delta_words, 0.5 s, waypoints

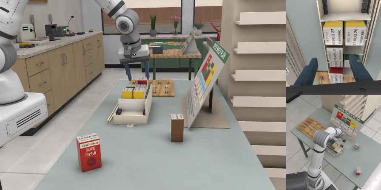R -22 247 1045, 15 94 30, -99 12 9, 61. Base. Camera 418, -1 30 95, 100 2 0

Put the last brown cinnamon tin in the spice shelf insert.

R right 97 down 29 near 163 tipnear 13 ccw 2 tipleft 6 open 1 B500500500
